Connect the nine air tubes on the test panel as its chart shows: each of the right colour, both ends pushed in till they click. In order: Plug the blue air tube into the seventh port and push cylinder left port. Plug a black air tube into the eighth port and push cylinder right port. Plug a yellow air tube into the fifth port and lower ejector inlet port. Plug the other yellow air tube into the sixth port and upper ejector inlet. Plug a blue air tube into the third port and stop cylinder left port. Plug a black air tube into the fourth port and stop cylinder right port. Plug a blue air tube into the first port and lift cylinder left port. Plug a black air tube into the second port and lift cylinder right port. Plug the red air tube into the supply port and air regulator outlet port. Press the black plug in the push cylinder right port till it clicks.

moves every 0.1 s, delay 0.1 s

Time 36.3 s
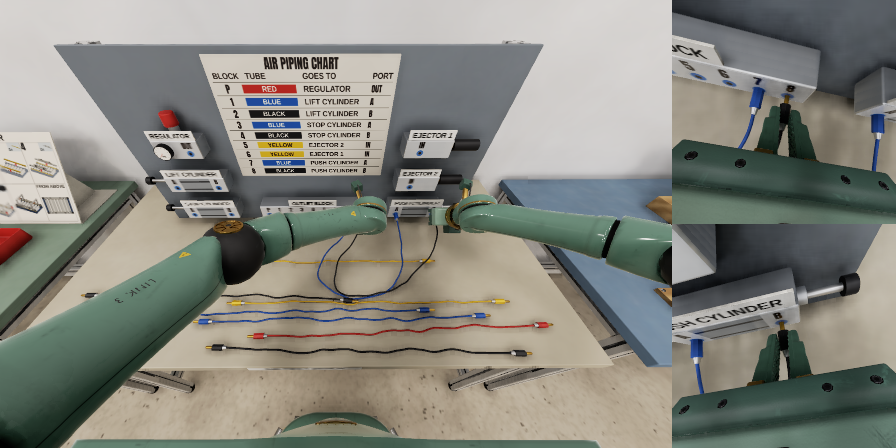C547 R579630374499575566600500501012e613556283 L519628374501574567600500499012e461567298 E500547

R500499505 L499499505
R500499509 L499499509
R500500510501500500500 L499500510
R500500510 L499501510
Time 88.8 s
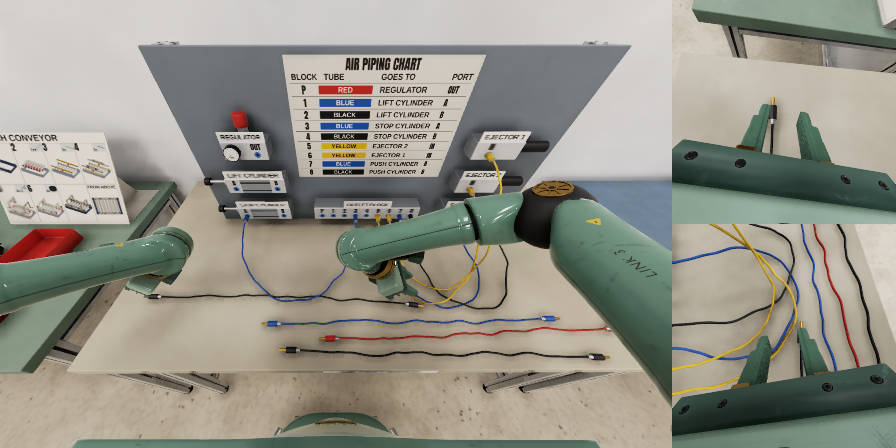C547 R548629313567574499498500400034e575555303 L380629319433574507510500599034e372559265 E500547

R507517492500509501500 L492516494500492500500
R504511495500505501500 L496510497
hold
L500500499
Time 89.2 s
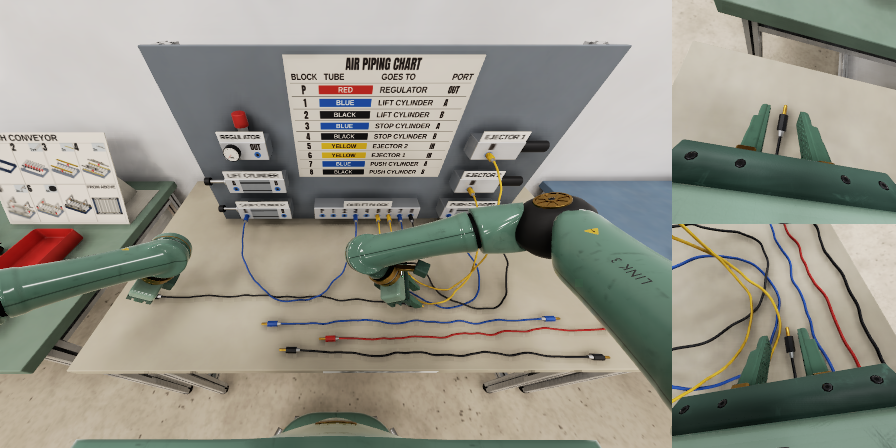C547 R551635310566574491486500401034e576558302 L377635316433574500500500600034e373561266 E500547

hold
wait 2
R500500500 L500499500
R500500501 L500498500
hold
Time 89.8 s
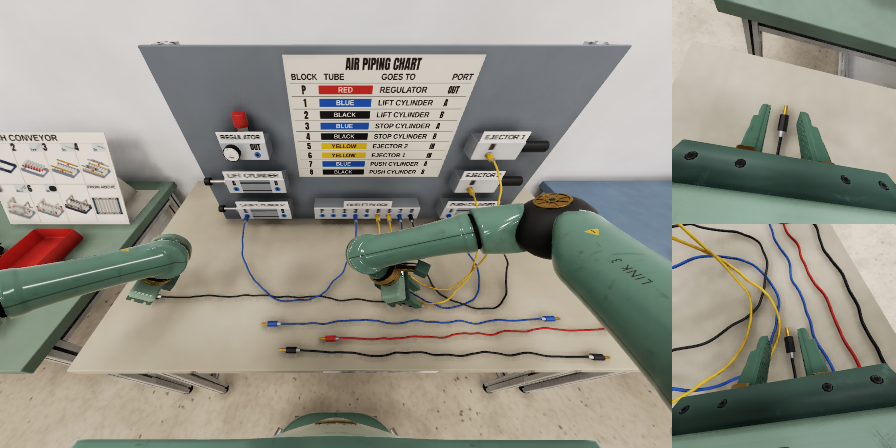C547 R551635310566575491486500401034e576558302 L377635316433574500501500600034e373560266 E500547

hold
hold
R500508499500501500487 L502507501500500500487e504501506
R500516498499502499500 L504515503
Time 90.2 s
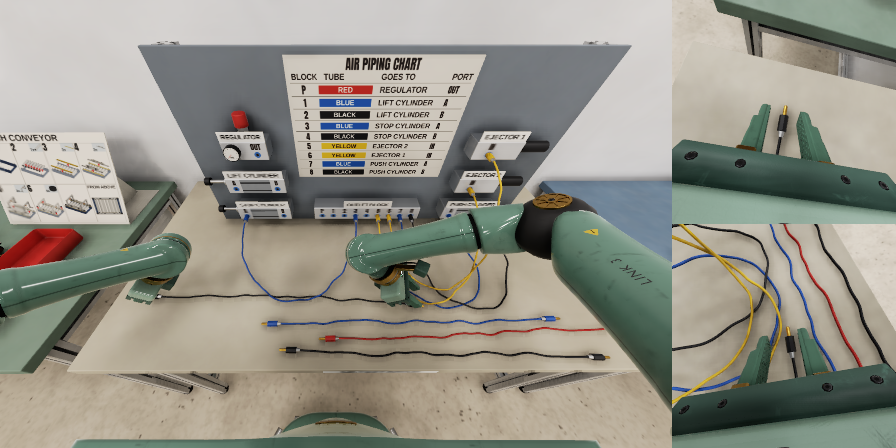C547 R551636310566574491486500401022e576559302 L377636317433574500500500600021e374561267 E500547

R499519497e496518495 L503517503
R499516498 L501516501
R499512498 L501512500
R500509499 L500508500
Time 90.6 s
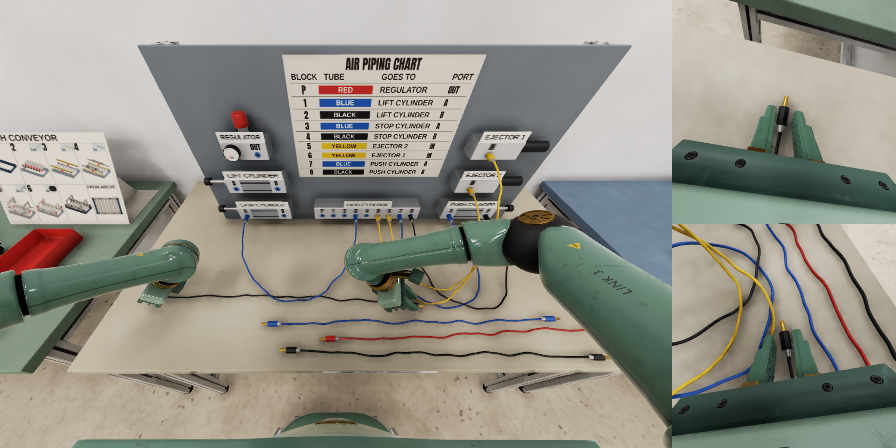C547 R551643309567574489484500401021e574565300 L378643318433574500500500600021e376564269 E500547

R500505499 L500505500
hold
hold
R500500500500500500479 L501500500500500500479
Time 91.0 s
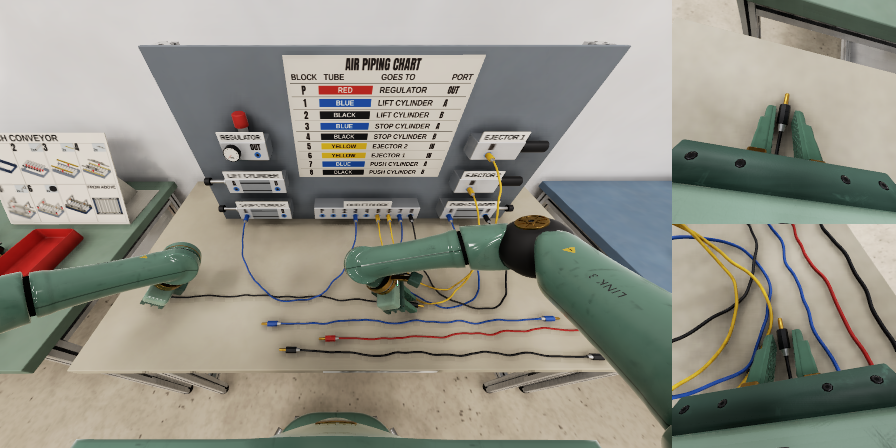C547 R550645309567574489485500401021e574566300 L378644318433574500500500600021e376564269 E500547

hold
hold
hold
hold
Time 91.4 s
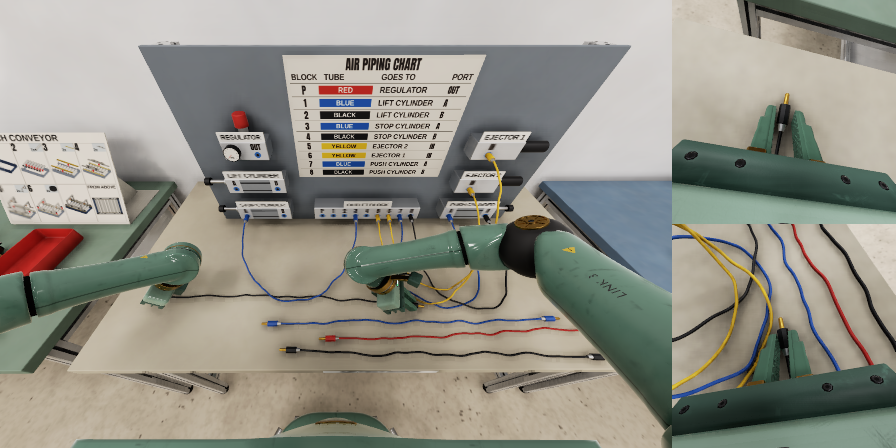C547 R550645309567574489485499401012e574567300 L378644318433574500500500600012e377565269 E500547

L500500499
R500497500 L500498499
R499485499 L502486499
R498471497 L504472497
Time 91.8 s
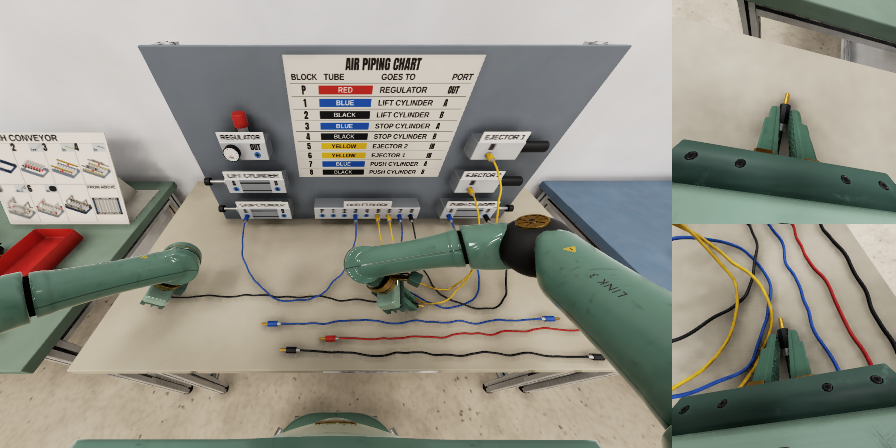C547 R550642309567574490485500401012e575564300 L378642317433574500501500600012e376563268 E500547

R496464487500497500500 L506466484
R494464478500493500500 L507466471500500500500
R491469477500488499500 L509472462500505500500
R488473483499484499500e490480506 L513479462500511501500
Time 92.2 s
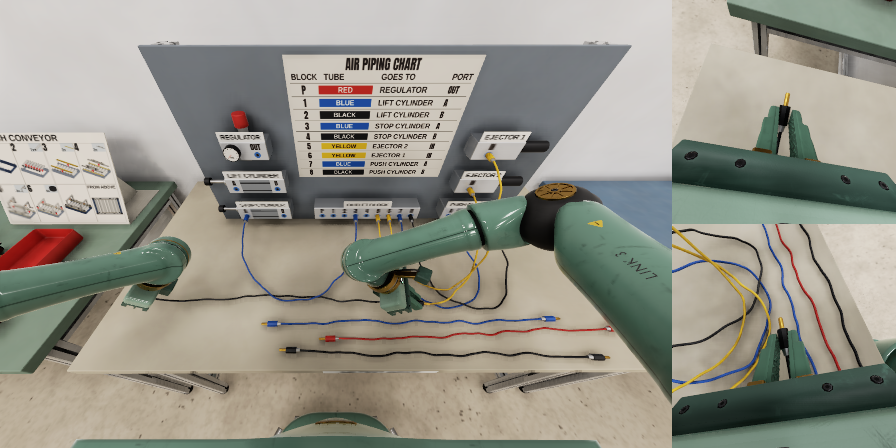C547 R548628302567574497495501400012e574552304 L382628307434575503504499600013e369556261 E500547

R486474498499482499500e489483505 L523479478499515501500
R487474512499482499500e491483504 L533475499499517500500
R488476522500482500500 L537475515499517500500
R488477524500481500500 L537477523500518501500
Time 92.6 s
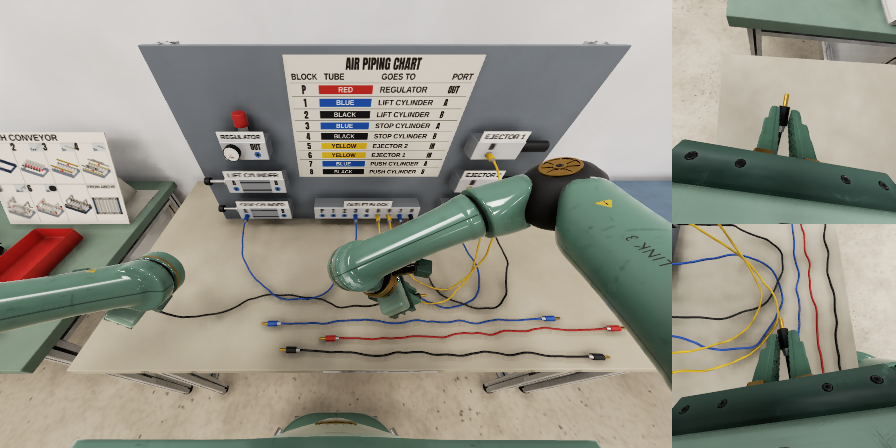C547 R542617306565574514522500402012e571544305 L394618304436575518528500596013e369554260 E500547

R488477525500481500500e498484501 L536477527500518501500
R489477526500481499500e500482501 L535477527500518500500
R490478525500481500500e502483500 L535478526500518500500
R490478525500481500500 L535478527500518500500
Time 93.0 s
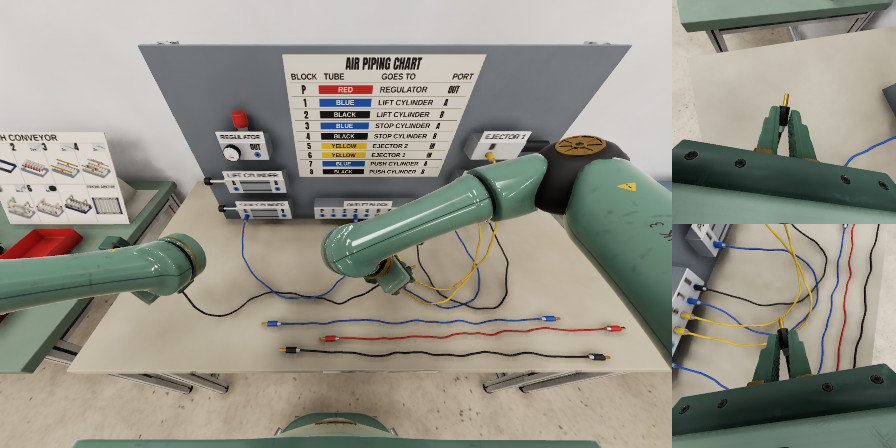C547 R537607317559574532548499412012e571537306 L409608315443574535552500585013e374554270 E500547

R490479527501481500500 L535477527500518500500
R490482528501482500500e510499498 L535478526500518499500
R489488530500481500500e511508497 L535480527500518499500
R488493531500481500500 L535483529501518500500
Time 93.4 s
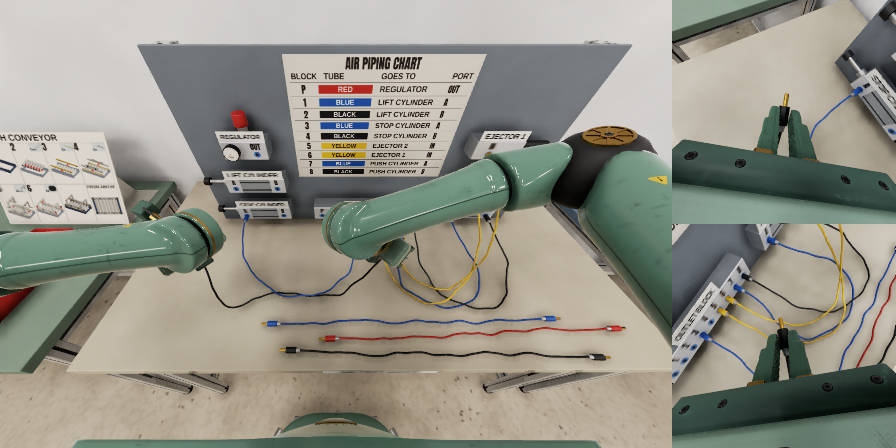C547 R533600329548574546570499429012e575538305 L424600327454575548573500569013e380554279 E500547

R490502532501481500500 L535491531501518500500
R491510532501481501500 L535500532500518500500
R493517529501481501500 L533510531500518500500e514511511
R494523526501481500500e514537489 L530519531500519499500e512512507
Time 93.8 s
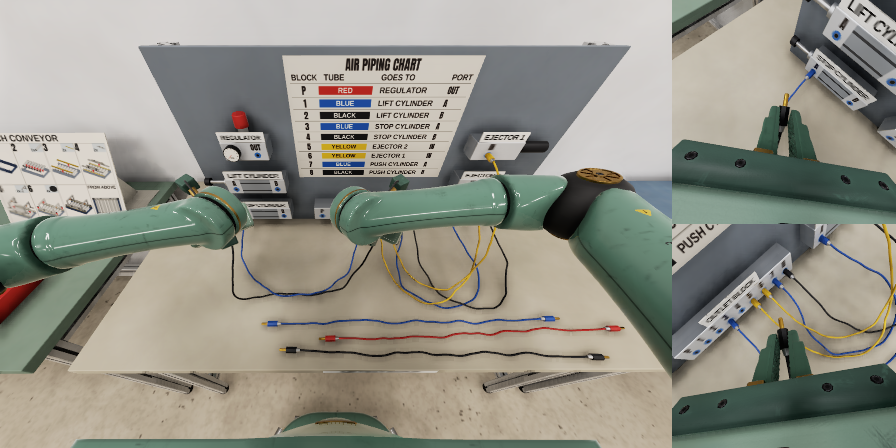C547 R528604343533575558587499451012e581552302 L439599341468574558588501547013e388557285 E500547

R495526524501481500500e514530489 L527527529500519499500
R495528523501481501500 L524531528501519499500
R496529523500480501500 L522534528501519499500
R496529522500480501500 L521535528501519499500
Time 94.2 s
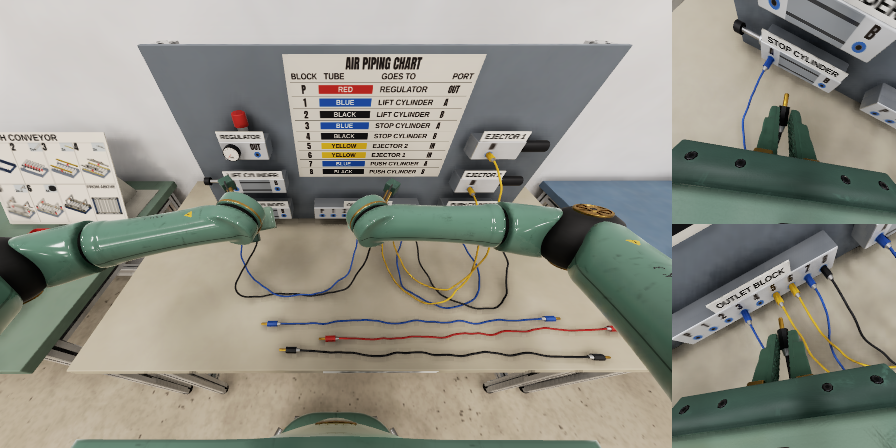C547 R526615353516574565597499477012e586561298 L450611353485574565598501522013e392563287 E500547

R496528522500481501500 L519535527500518500500
R496529523500483501500 L517534527500516500500
R497527523500489501500 L513529524500510499500
R498523520 L508523520
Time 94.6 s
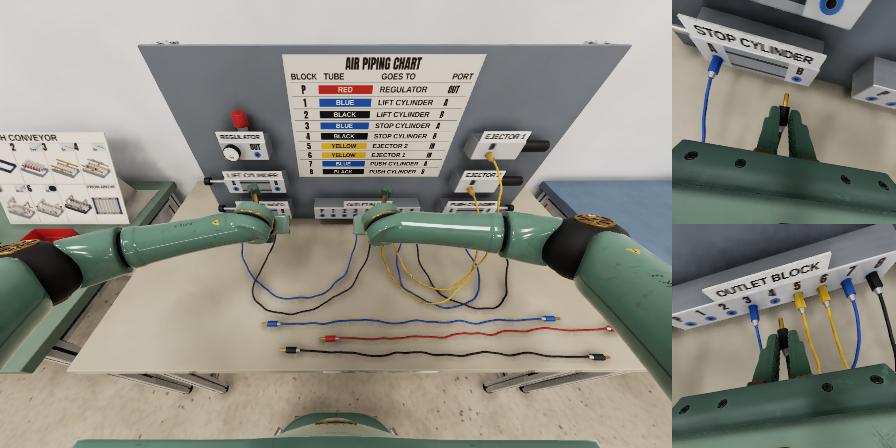C547 R525627363501575567600499499012e587564297 L458625365499575567600501500013e398567289 E500547

R499513511 L503513511
R499505502
hold
hold
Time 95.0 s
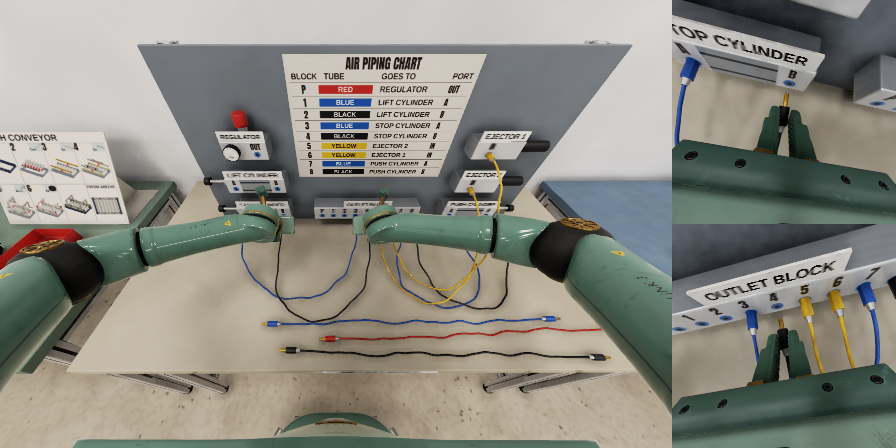C547 R525630366500575567600500500012e585566297 L459628368500574567600500500013e401569290 E500547

hold
hold
R500500499 L500501499
R500500499
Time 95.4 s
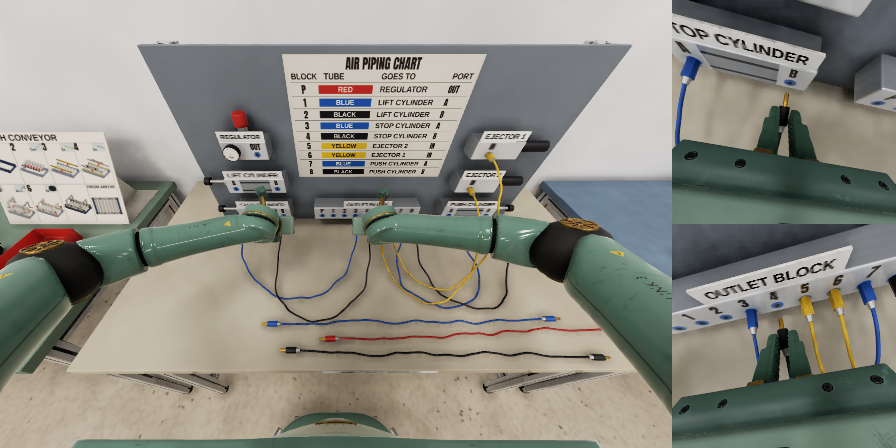C547 R525630366500575567600500500012e585566297 L459628368500574567600500500013e401569290 E500547

hold
hold
hold
L500511498
L499523496
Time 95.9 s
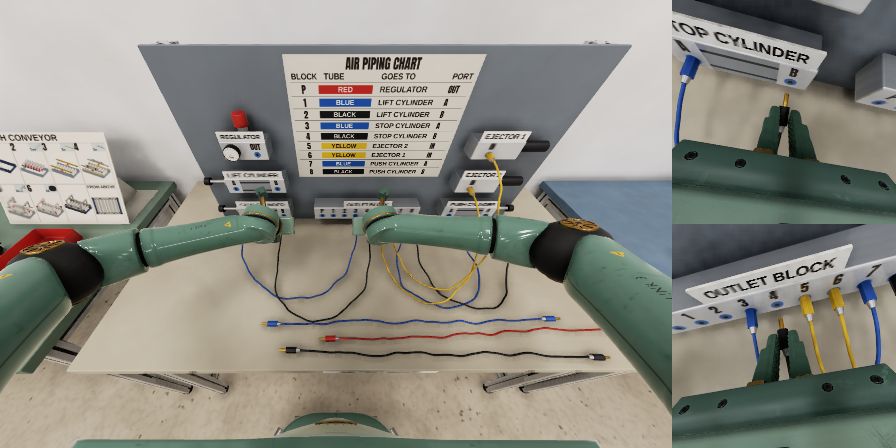C547 R525630366500575567600500500012e585566297 L459630368500575567600500500013e401570290 E500547

L499528495
L499525496
L500520496
L500514497501500500510
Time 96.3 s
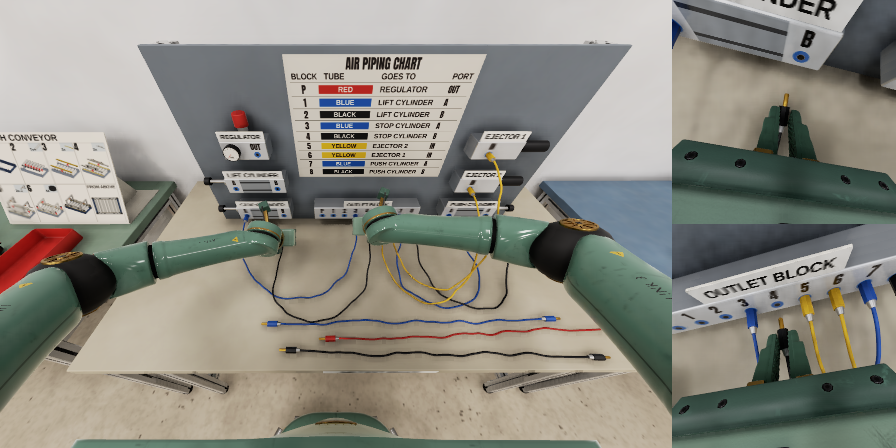C547 R525630366500575567600500500012e585566297 L458641366500574567600500500013e404575288 E500547

L500508498501500500509
L500507498
hold
hold
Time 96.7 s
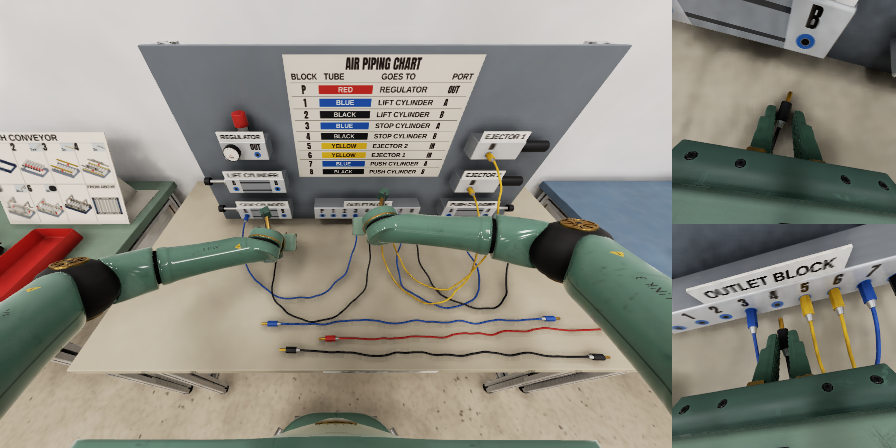C547 R525630366500575567600500500012e585566297 L459643366500574568600500500021e404576288 E500547

hold
hold
L499502502
R500500500 L499502504500500501479
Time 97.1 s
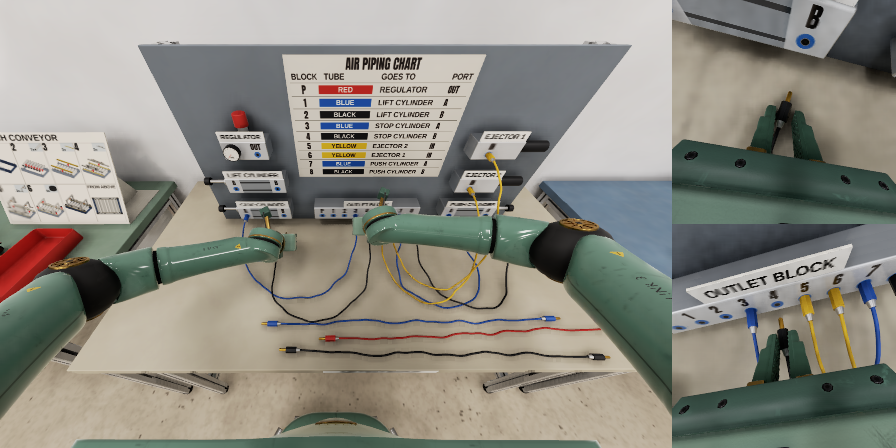C547 R525630366500575567600500500012e585566297 L459643366500574567600500500021e404576288 E500547

hold
hold
hold
L499500500
L499487499499500500500
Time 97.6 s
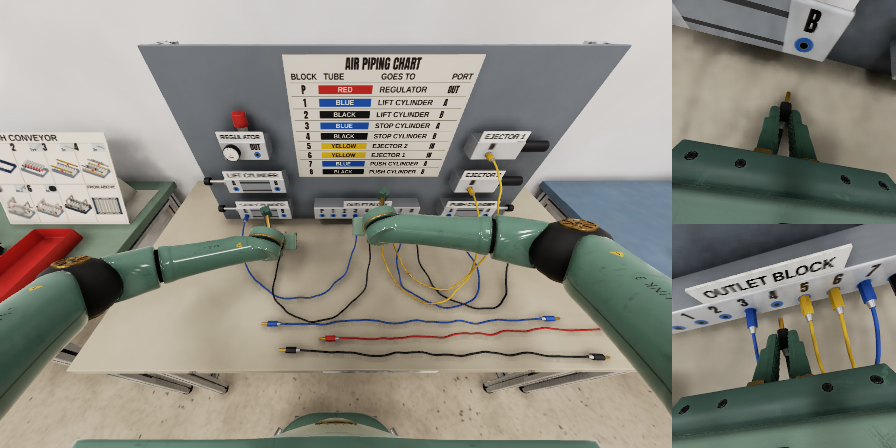C547 R525631366500575567600500500012e585566297 L459643367500574568600500500013e404576289 E500547

L499471499
L501463502499500500500e493480506
L502467505
L501480505
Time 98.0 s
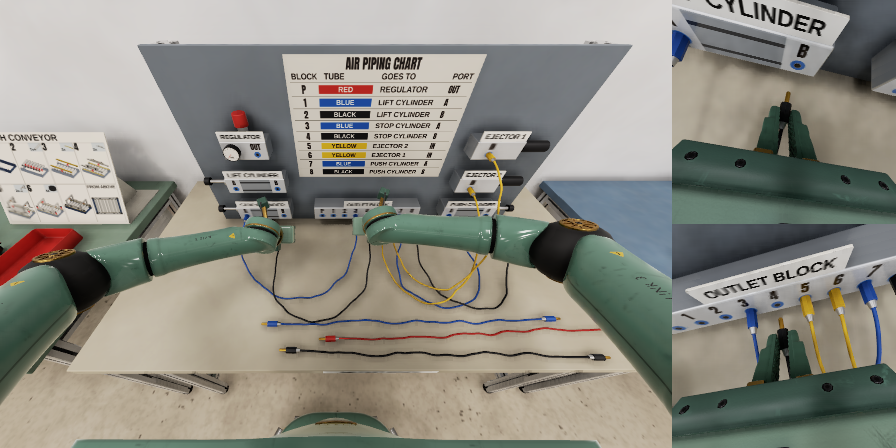C547 R525631366500575567600500500012e585566297 L459632367500574567600500500013e402570290 E500547

L501493502
L500498500
hold
hold
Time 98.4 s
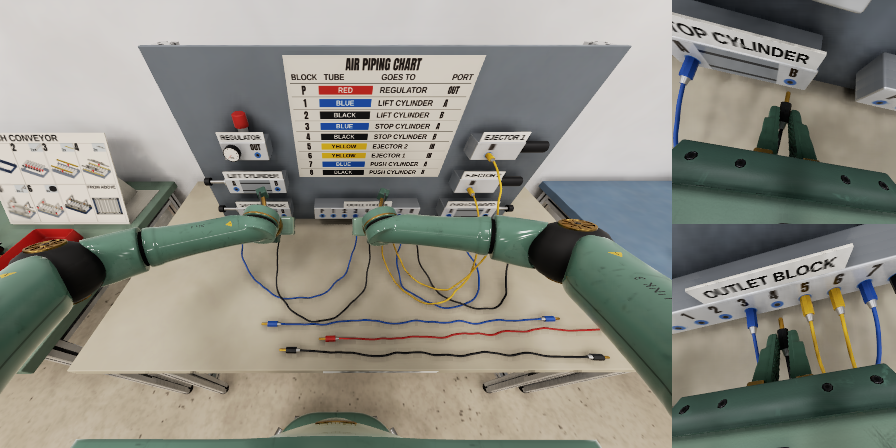C547 R525631366500575567600500500012e584566297 L459629368500575567600500500013e401569291 E500547

hold
R500499501
R500498505 L501499502500499500500
R499498509 L501498505501498500500
R500498509 L500498507
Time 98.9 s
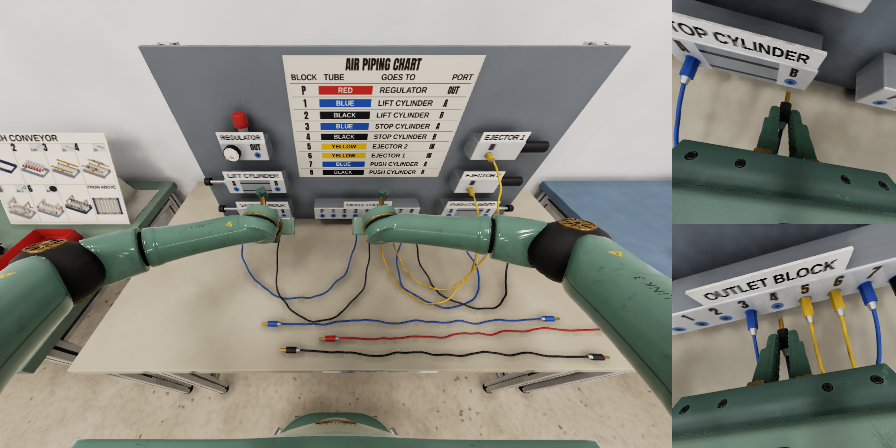C547 R525631368500575567600500500012e583565298 L459629369499575567600500501013e402569291 E500547

R500499507 L499499506
R500499505 L500499505
R500499504 L501499504
R500499504 L500499504
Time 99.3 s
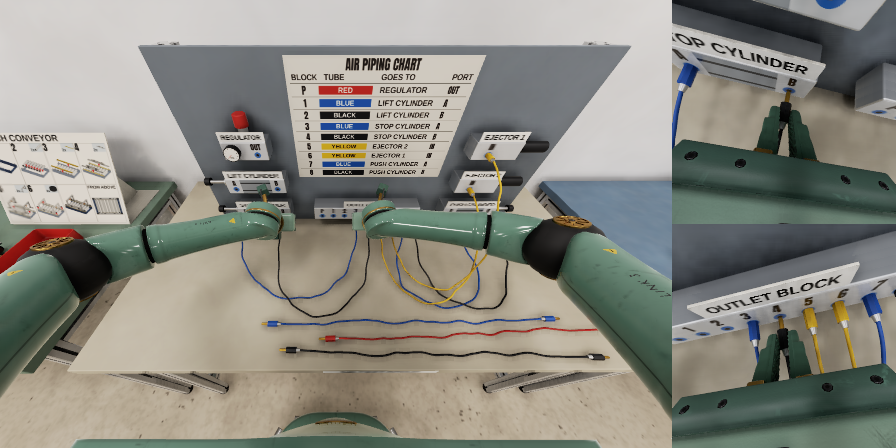C547 R524630371500575567600500500012e582565298 L459629372499574567600500501013e404569292 E500547

R500499504 L500499503
R500499502 L500499502
R500499501501500500500
hold
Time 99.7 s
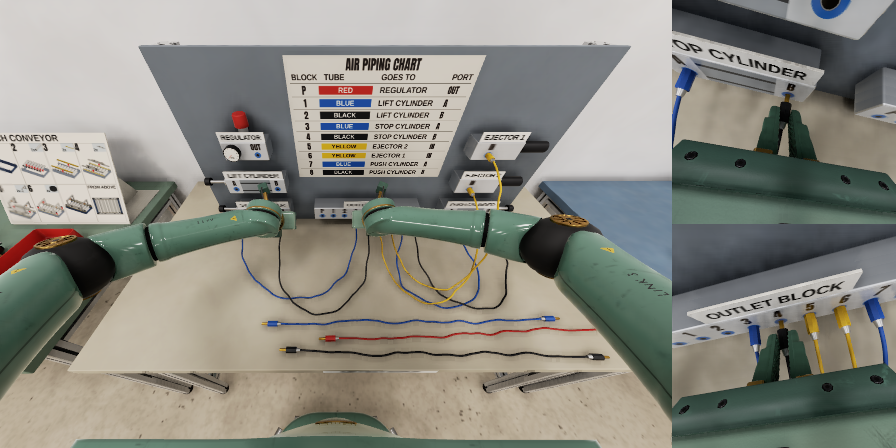C547 R524631372500575566600500500012e581565298 L459629373499574567600500501013e404569292 E500547

hold
R500499504 L500499505
R500499508 L500499509
R500500511 L500500511
R500500510 L500500510
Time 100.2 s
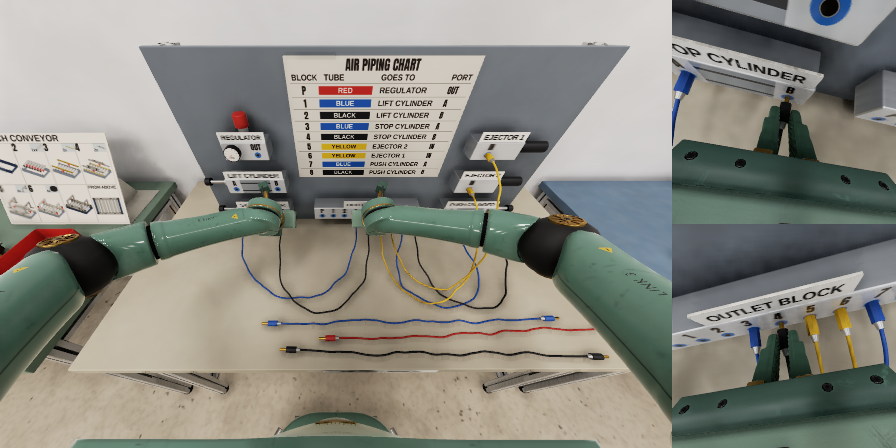C547 R524631374500575566600500500012e580565299 L459629375499575566600500501013e406568294 E500547

R500500511 L500501511
R500500512 L500501512
R500501511
R500500507
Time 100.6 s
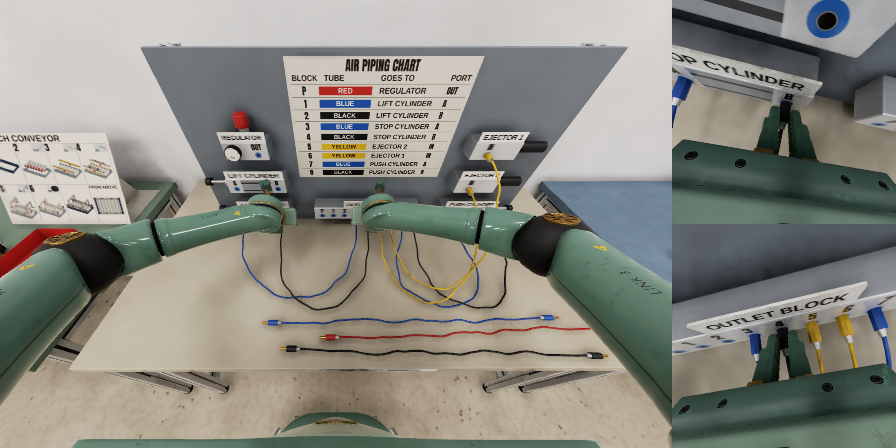C547 R524631376500575566600500500012e579565300 L459629377499575566600500501013e407568295 E500547

R500500505 L500500505
R500500502 L500499501
R500499500 L500499500
R500499499 L500499499
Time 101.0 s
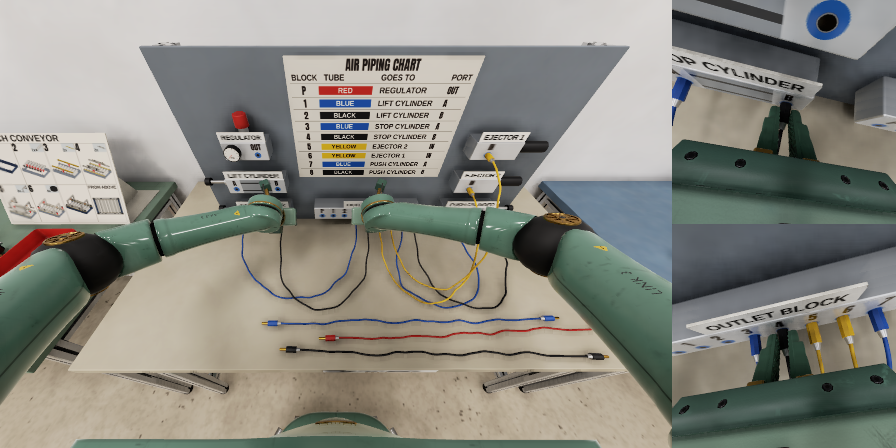C547 R524631375500575566600500500012e580565299 L459629376499575567600500501013e406568293 E500547

R500499499 L500499499
hold
hold
R500499499500500500513 L500499499500500500512
hold
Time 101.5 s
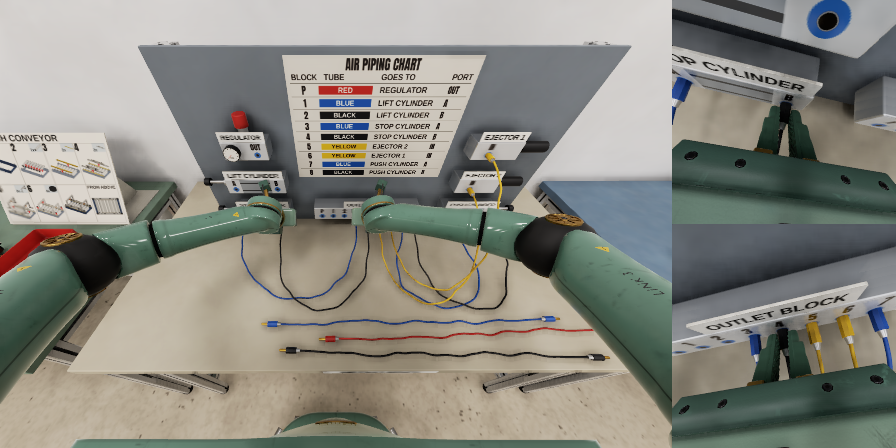C547 R524631375500575567600500500012e580565299 L459629375499574567600500501015e406568293 E500547

hold
hold
R501494493 L500495495500499500500
R502483483500502500500 L500487487
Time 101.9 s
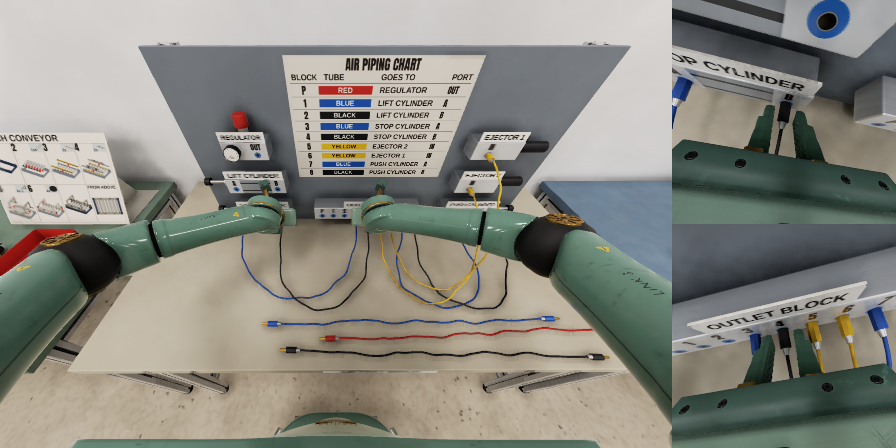C547 R524630375500575567600500500025e581565299 L459629375499574567600500501025e405568293 E500547

R507473474500506500500 L501482480500496500500
R515468468500510500500e522486497 L501484478500490500500
R525467466500514500500 L502488476500486500500
R533469467500516499500 L503492474500484500500
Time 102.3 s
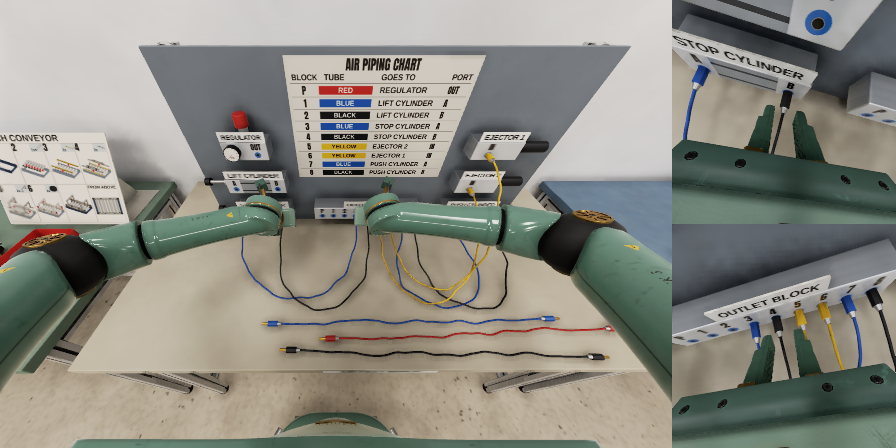C547 R529619363507574567599500490025e591560297 L459622367493574566599500511025e403568292 E500547

R537471469500516499500 L503496473500484501500
R538471469500516500500 L502499473501484501500
R539471469499516500509 L501501473501484501509
R540472470499516499500 L502502473500484500500
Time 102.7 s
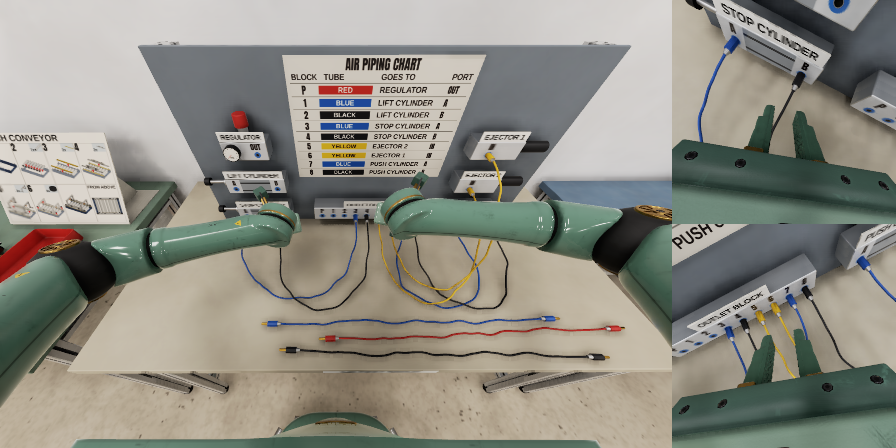C547 R544606350521574564595501467025e602554292 L460621356477574563594500534025e406572291 E500547

R542471472500516499500 L502502473500484500500e514512500
R543471473500516500500 L502502473500484501500
R543471474499517500500 L502503473500484501500
R543471475499517499500 L502503473500484500500
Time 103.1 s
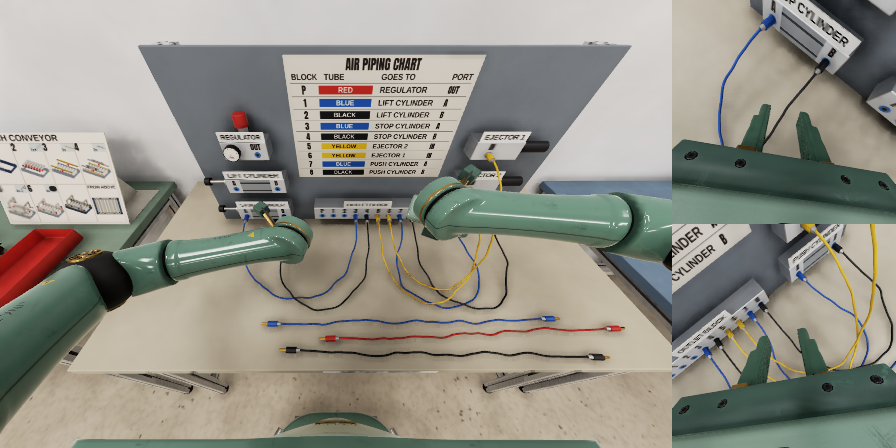C547 R562594338535574557585501447034e613546285 L460622344464574556584500554034e412578290 E500547

R544474474499516499500 L501502473500484500500e514512498
R547480473499516500500 L502502473500484500500e513501504
R549492474500517500500 L503503474500484500500e512487513
R549506475500517499500 L503503474500484500500e512472521
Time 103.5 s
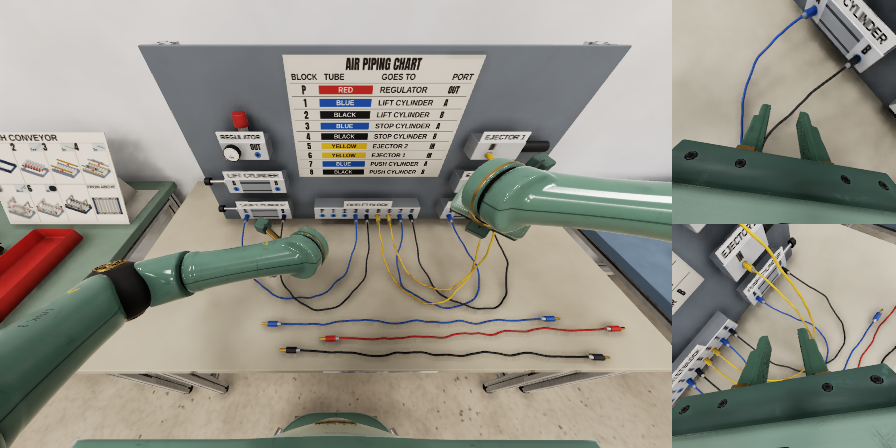C547 R581584327547574548570501429034e624538273 L461623333452575546569499572034e417579292 E500547

R547519476499516499500 L501503474500484500500e514463525
R544527478499516500500 L500502474499484500500e517462523
R541533479500516500500 L500502474499483500500e519466519
R538538481500516500500 L500502473499483500500e520470515
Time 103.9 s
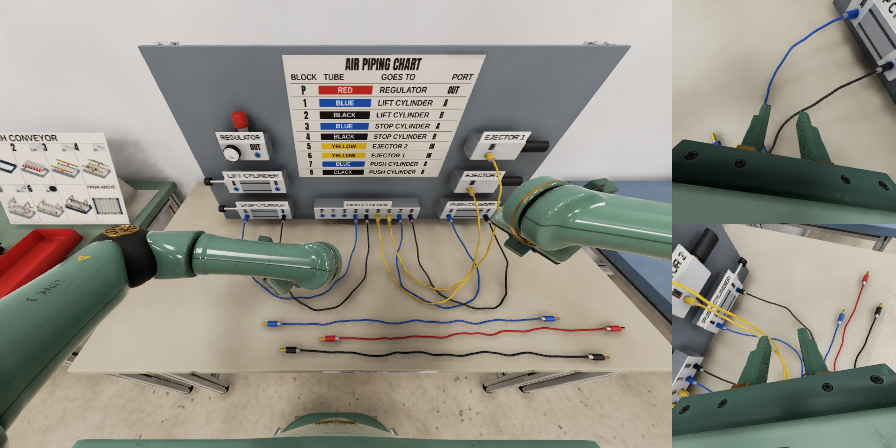C547 R600593317557574535552500414034e631542260 L461625322443574535551499586034e423564301 E500547

R534540483500515500500 L500502474499483500500e519475512
R533541484500515500500 L500503474500483500500e519478509
R533542484500515500500 L500505474500483500500e517485506
R532541484500515500500 L500507474499484500500e513494503
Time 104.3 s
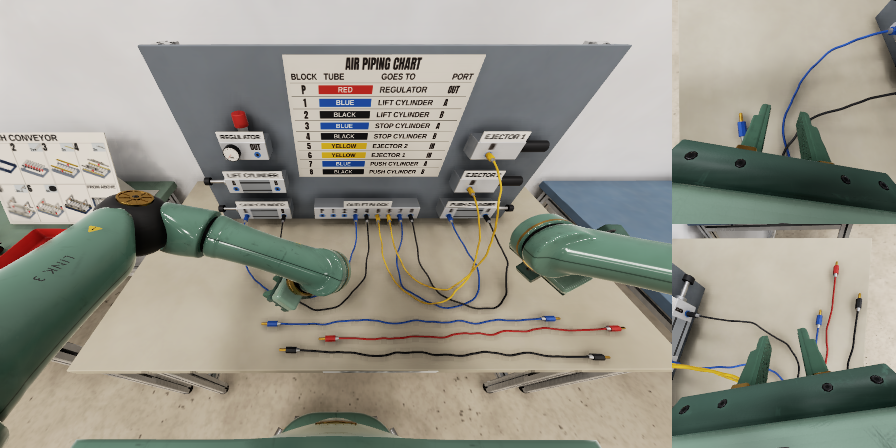C547 R615610310564574521531500405034e633546254 L461626311436574521530499595034e430555305 E500547

R532541484500515500500 L500511476499484500500e509503500
R532541485500515500500 L500514480500484500500
R528537486500512500500 L500516483500487500500
R523530488501509501500 L500516486499491500500
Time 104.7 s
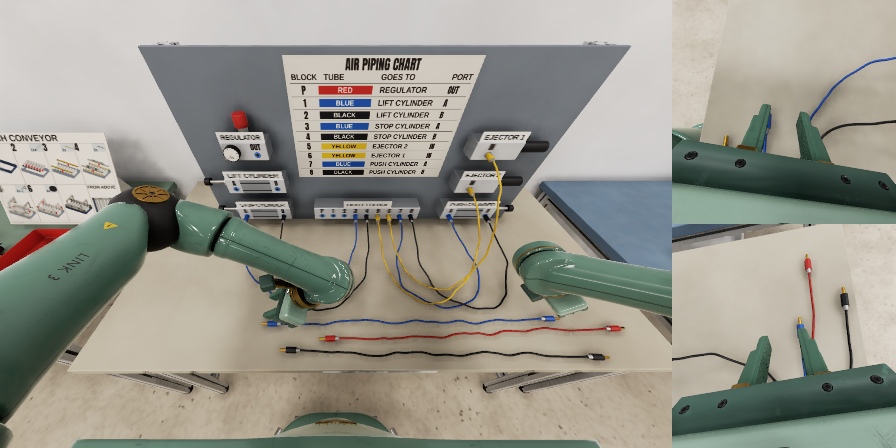C547 R629628303567574506509500400034e632550253 L461631301433574505507499600034e433558305 E500547

R514519492501505501500 L500511492500495500500
R506508496 L500506496
R500501499500500500500
hold
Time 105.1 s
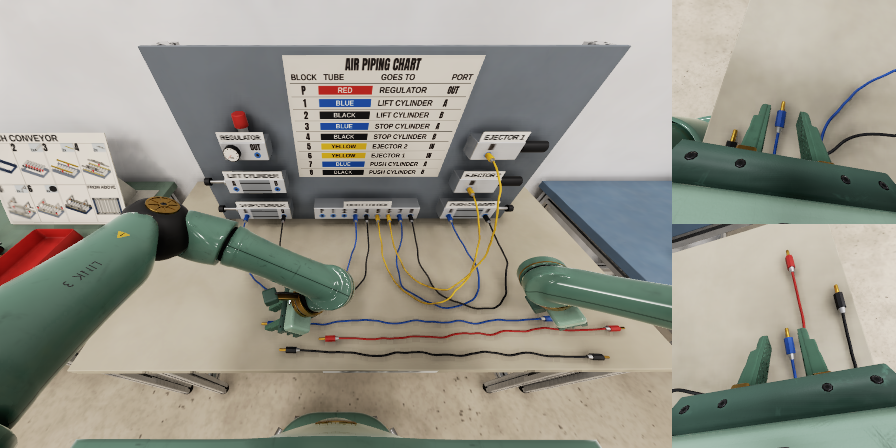C547 R634635300567574502503501400034e632552253 L461635298433574501501500600034e434560304 E500547

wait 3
R500499500 L499499500
hold
R500499500
hold
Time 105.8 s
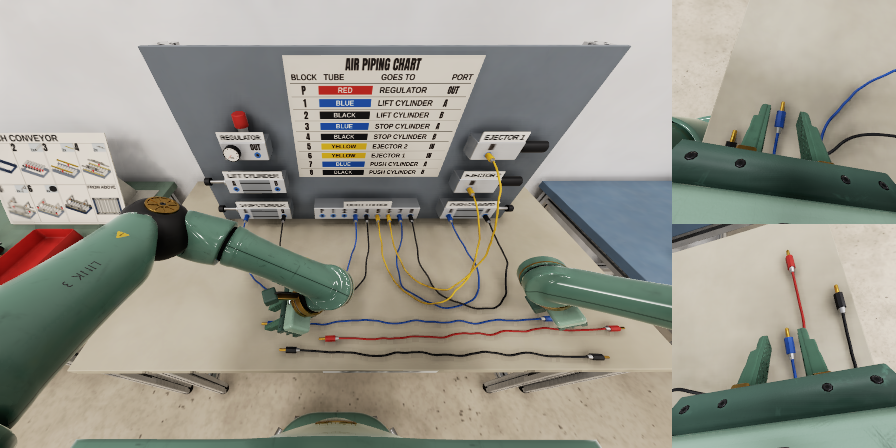C547 R634635301567574502503500400034e632551253 L461635298433574501501500600034e434560304 E500547

hold
R499507499500501500487 L500507499500500499487
R499515499 L500514499
R498517499 L500516500499499500500
R498516498 L500515500
